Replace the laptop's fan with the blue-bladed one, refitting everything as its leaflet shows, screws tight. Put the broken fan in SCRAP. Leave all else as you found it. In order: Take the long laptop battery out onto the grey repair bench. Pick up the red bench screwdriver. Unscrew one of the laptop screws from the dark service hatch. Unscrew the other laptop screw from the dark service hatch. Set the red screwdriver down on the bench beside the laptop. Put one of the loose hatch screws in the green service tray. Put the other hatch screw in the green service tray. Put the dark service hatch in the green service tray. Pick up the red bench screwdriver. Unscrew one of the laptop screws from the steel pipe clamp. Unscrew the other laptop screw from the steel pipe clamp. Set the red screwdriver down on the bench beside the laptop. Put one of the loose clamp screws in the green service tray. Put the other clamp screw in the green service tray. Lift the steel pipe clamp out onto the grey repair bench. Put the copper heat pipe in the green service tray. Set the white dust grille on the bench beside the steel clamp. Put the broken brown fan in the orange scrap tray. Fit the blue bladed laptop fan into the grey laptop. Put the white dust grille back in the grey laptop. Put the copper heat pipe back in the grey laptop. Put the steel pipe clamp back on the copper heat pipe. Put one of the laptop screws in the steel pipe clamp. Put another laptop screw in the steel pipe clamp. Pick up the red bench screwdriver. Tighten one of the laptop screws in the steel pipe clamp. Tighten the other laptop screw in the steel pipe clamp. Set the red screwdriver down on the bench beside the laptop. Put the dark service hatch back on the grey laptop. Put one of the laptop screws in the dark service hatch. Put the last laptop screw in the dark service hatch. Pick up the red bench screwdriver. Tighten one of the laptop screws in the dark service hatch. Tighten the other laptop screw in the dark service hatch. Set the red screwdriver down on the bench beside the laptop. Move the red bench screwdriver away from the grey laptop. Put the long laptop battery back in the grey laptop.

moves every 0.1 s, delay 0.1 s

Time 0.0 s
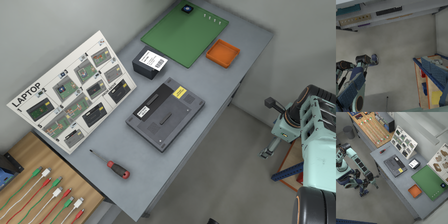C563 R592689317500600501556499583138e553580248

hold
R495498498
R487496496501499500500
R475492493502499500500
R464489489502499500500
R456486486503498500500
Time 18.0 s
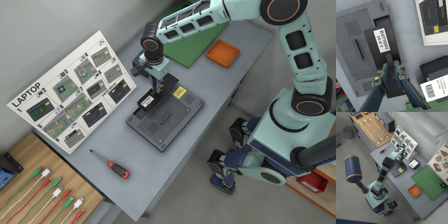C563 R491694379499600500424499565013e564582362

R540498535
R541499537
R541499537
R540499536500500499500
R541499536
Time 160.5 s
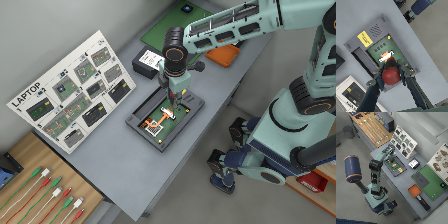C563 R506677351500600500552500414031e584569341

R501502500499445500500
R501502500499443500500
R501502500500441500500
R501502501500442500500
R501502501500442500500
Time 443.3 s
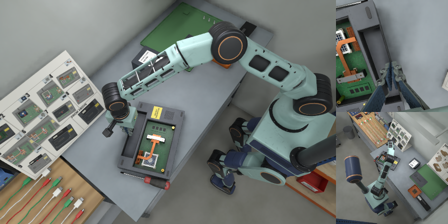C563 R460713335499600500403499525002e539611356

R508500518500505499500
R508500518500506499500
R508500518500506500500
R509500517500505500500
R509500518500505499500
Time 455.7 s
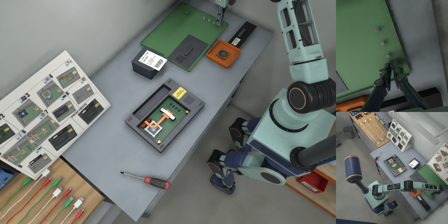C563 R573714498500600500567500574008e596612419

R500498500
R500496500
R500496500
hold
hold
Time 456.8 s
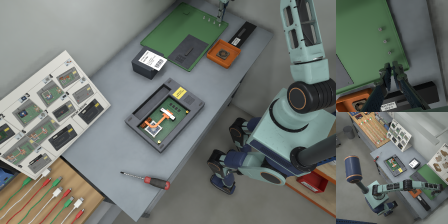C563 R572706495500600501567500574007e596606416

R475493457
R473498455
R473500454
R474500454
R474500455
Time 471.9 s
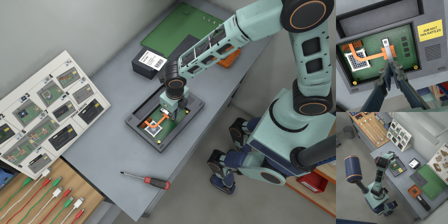C563 R506708351500600500567500574007e569577351

R500504500
R500505500
R500505500
R500505500
R500504500
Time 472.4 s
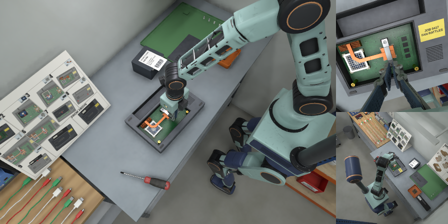C563 R506710351500600500567500574007e568578351

R500500500
hold
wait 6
R501501499
hold
R501502500
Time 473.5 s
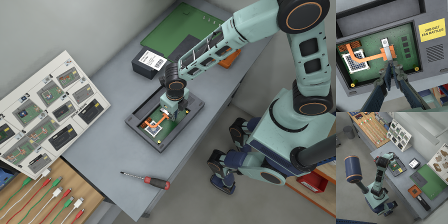C563 R506711351500600500567500574007e568578351

R500501501
hold
R499500501
hold
R499500500
hold
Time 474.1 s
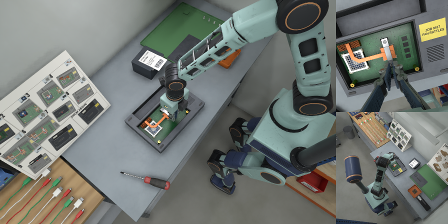C563 R506711350500600500567500574007e568578351

hold
R500500500
hold
R500501501
hold
R500502501
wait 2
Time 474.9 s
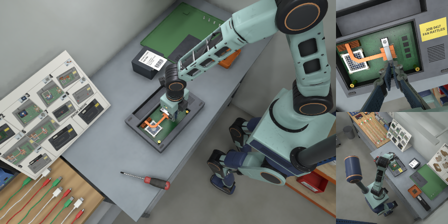C563 R506712350500600500567500574007e567578351

R500501501500500500514
R500501501500500500511
hold
hold
R499499499500500500534
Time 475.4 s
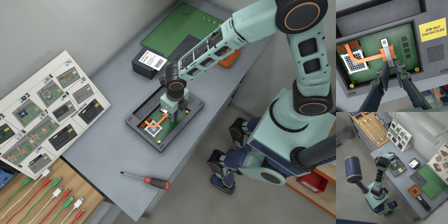C563 R506711351500600500567500574018e567578351

R500490499500497500500
R500478499500491500500
R500464500500482500500
R499455499501473500500
R498461495504464498500
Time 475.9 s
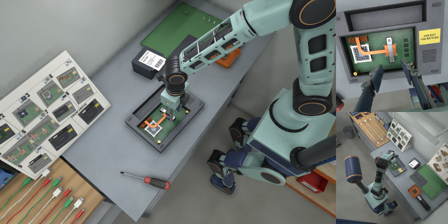C563 R506700351500600500551500586052e573575351

R496472491506457497500
R493483487508454495500
R494490486509454494500
R494495485509453492500
R493497485509454491500
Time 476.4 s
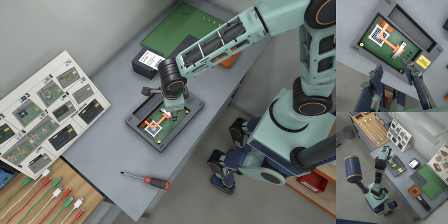C563 R504688345502599514471487595052e577573349

R492499483510455489500
R492500481511457488500
R490501477514457486500
R488502472517458486500
R484503464521462488500
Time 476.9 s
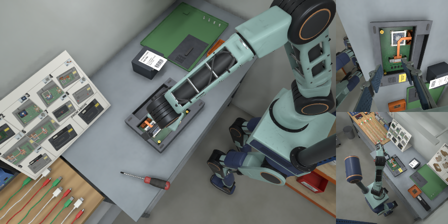C563 R499688334503592538408487538052e567578343

R481503459525466492500
R479505454527472500500
R480507452526476510500
R483510450525473516500
R487515451524468518500
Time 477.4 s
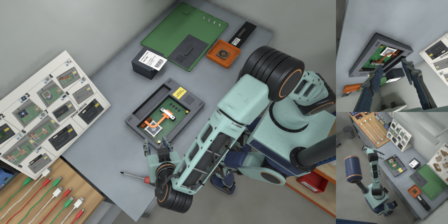C563 R489690310474565572404487477052e554593318

R494520455522464517500
R500523460522461514500e509523458
R506525467521461512500
R509526472520463511500
R509522480516471509500
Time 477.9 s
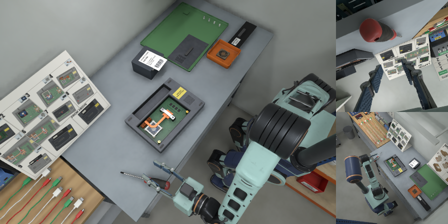C563 R488702289417522552446489417052e557607292

R508517486511480506500
R505509493506489503500
R502504497503494502500
R501503499
R500501500
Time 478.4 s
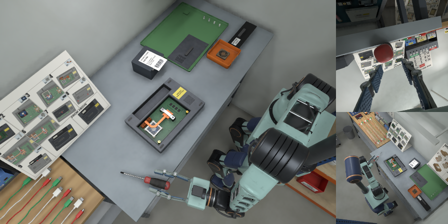C563 R491708283404507528472500404052e559617282

hold
hold
R500507501
R500514501
R500519501
R500520501
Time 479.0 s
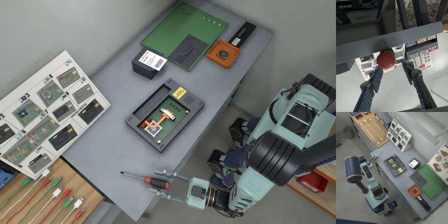C563 R491712283404507529471500404052e559620281

R500518501
R500514500
R501508500
hold
hold
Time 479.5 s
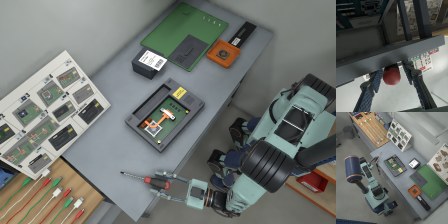C563 R491719283404507529471500404052e557628279

R500500500500500500460
R500500500500500500460
R500500500500500500460
R500500500500500500460
R500500500500500499467
hold
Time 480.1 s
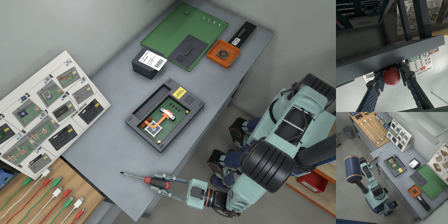C563 R491719283404507529471500404032e557628279

R500500500500500500500
hold
hold
R499491500
R499480501500502499500
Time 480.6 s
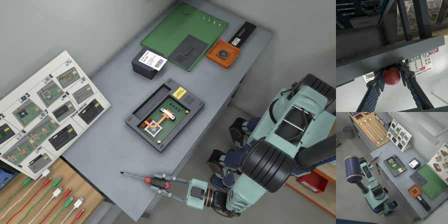C563 R491719283404507529471500404031e557628279

R497467505499507496500
R493458510498514493500
R488457518494525489500e500454533
R485459526491534484500e495460540
R489463534490533478500
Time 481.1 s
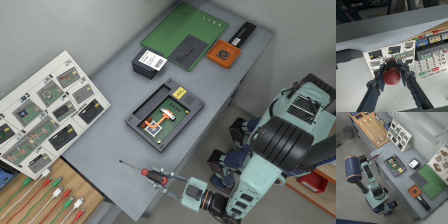C563 R488702288414519547452500412031e559608289

R497467540489527474500
R505469543489517473500
R510470544488508472500
R515471544488501474500
R518473544487497476500
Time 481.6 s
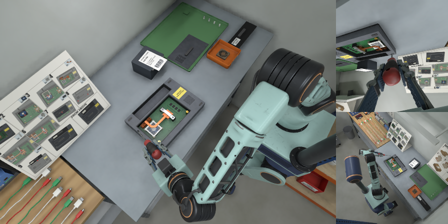C563 R488684309460562567424518438031e560587316

R519475546484496478500
R519477547481497480500
R520482547477501485500
R520486546474506489500
R520493546472514492500
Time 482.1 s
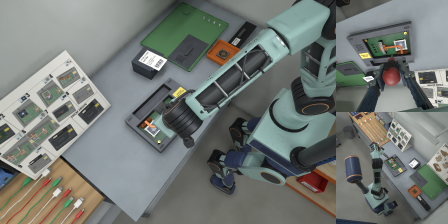C563 R498671333486591538435520427031e579571342

R518501542473520494500
R512509530481517495500
R507511516490510496500
R503508505497504498500
hold
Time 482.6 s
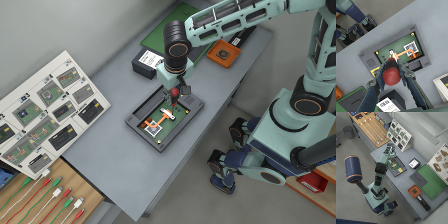C563 R505671351500600501419500442031e587569354

hold
hold
R500501501
R500502501
R499504500
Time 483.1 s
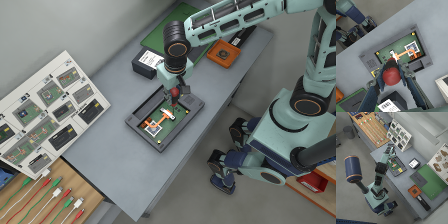C563 R505672351500600501418500442031e587569354

R499505500
R500505500
R500505500499500500500
R500505500
R500505500
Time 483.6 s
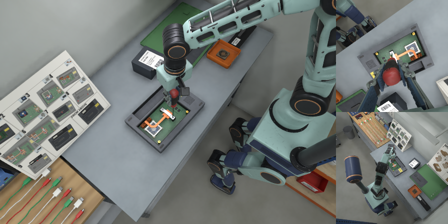C563 R505675351500600500418500442031e586570355

R501505500
R501505499
R500505499
R500500500
hold
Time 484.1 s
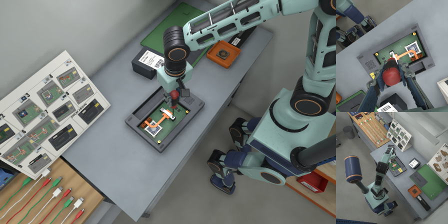C563 R505676351500600500418500442031e585570355

hold
hold
hold
hold
R499501500
R499503500500504500500
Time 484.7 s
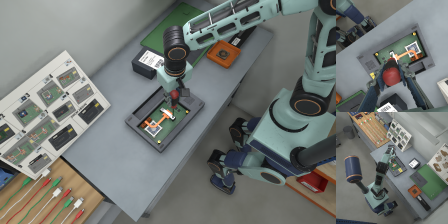C563 R505676351500600500418500442031e585570355

R500503500500524500500
R501503500500546500500
R501503500501556500500
R501503500501559500500
R501502500500558500500
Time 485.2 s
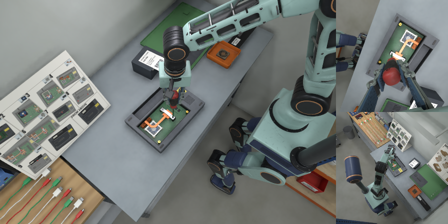C563 R505677351500600500400500507031e585570353

R501502500500557500500
R500502500500558500500
R500502499501558500500
R500502499501558500500
R500502500500558500500
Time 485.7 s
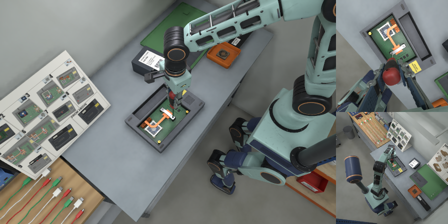C563 R506677351500600500458500591031e585569349

R500502500500559500500
R500502500500558500500
R500502499501558500500
R500502500501558500500
R500502500500559500500
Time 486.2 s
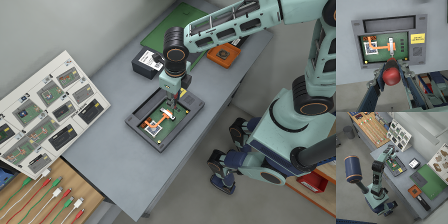C563 R506677351500600500561500579031e585569346

R500502500500558500500
R500502500501558500500
R500502500501557500500
R500502501500558500500
R500502501500558500500
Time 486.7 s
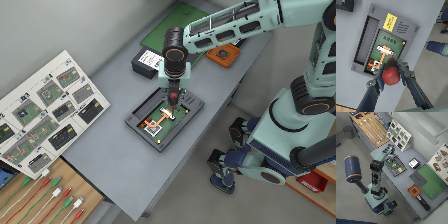C563 R505677351500600500599500484031e585569343

R500502500500558500500
R500502500501554500500
R500502500500534499500
hold
R500502500500502500500
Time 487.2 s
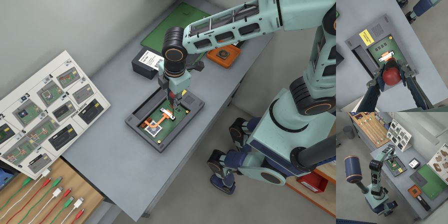C563 R505677351500600500553500415031e584569341

hold
hold
R500498501
R500495501500496500500
R500495501500476500500
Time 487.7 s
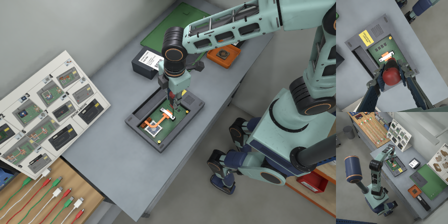C563 R505676351500600500553500415031e584569341

R500497500500454500500
R500499500499445499500
R501500499499444499500
R501500500499442500500
R501500500500442500500
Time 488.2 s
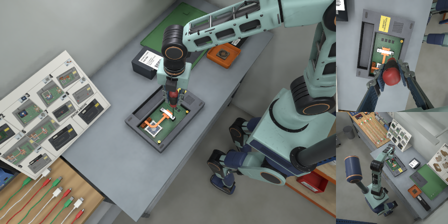C563 R505675351500600500599500487031e585569343

R501500500500443500500
R500500500500442500500
R500500501499442500500
R501500501499443499500
R501500501500442500500
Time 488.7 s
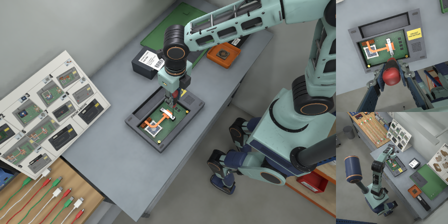C563 R506675351500600500558500582031e585569346

R500500501500443500500
R500499501500442500500
R499500501499443500500
R500500501500442500500
R500500501500443500500
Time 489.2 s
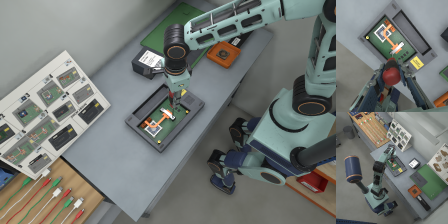C563 R506675352500600500455500589031e586569349

R500499500500442500500
R499499500500443500500
R499500501500442500500
R499500500500443499500
R499500500500443499500
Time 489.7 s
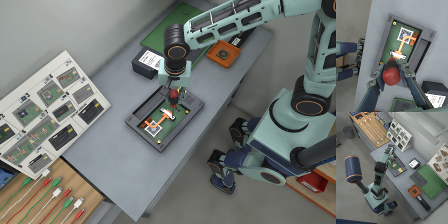C563 R505675352500600500400500502031e586569352

R500501500499447500500
R500504500499467500500
R500506500500492500500
R500504500500522500500
R501502500501545500500
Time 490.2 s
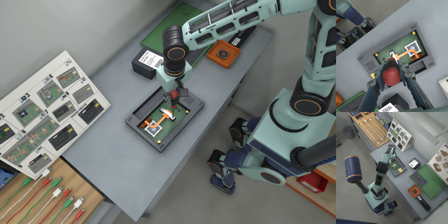C563 R505677352500600500414500449031e585570355

R501501500501555500500
R501501500501559500500
R500501500501558500500
R500501500501558500500
R500502500501559500500
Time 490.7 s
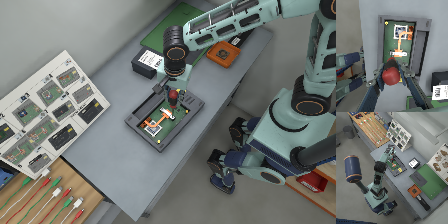C563 R506677351500600500412500547031e585569352

R500502500501558501500
R500502500501558501500
R500502500501558500500
R499501500501557500500
R500501500501558500500
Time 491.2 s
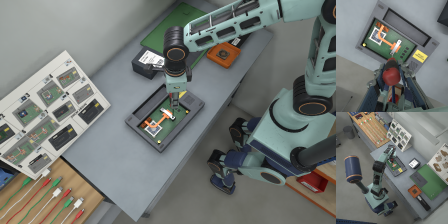C563 R506677351500600500501500600031e585569348

R500502500501558500500
R500502500501557500500
R499502500501558500500
R499502500501559500500
R499501501501557500500
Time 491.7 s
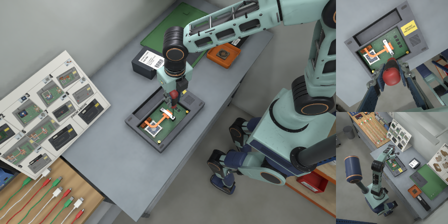C563 R505677351500600499589500546031e584569345

R500501501501558500500
R500502501501558500500
R500502500501557500500
R500502501501557500500
R500502501501553500500
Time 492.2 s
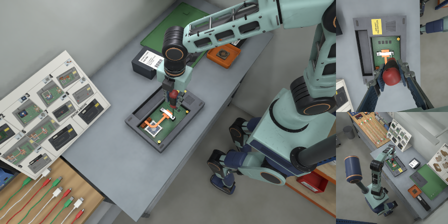C563 R505677351500600499582500443031e584569342

R500501501501534500500
hold
hold
R500501500
hold
R500498500
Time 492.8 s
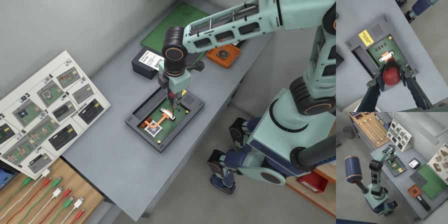C563 R505677351500600500552500415031e584569341

R499495500500496500500
R500495500500476500500
R500497499500454500500
R500499499500444499500
R500500499500443499500
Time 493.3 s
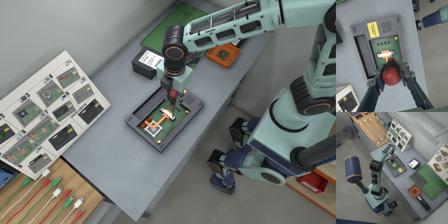C563 R505675351500600500585500448031e585569342

R501500500499443500500
R502500501499443500500
R501500501499444500500
R501500500500443500500
R501500500500442500500
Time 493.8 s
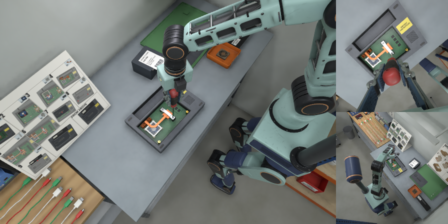C563 R505675351500600500587500550031e585569345

R501499500500442500500
R500500501499443500500
R500500502499442500500
R500500502500443500500
R500500501500442500500e499500501
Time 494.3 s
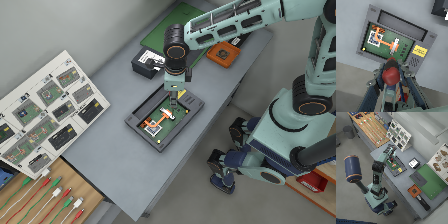C563 R506675351500600500496500600031e586569348

R500500500500442500500
R499499500500443500500
R500499501500444500500
R499500501500443500500
R499500500500442500500
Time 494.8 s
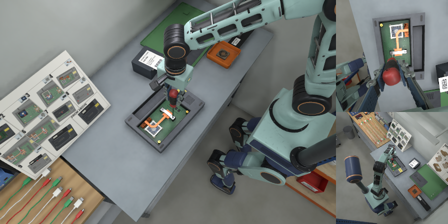C563 R506675352500600500410500544031e586569350

R499500500500442500500
R499500500500443500500
R499500500499446500500
R500503501500466500500
R500506500500492500500
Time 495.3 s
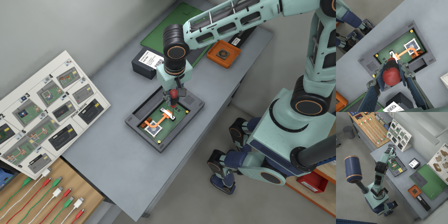C563 R505675352500600500416500446031e585569353

R501505499500522500500
R500503500500546500500
R501501500500557500500
R501501500501558500500
R501501500501558500500
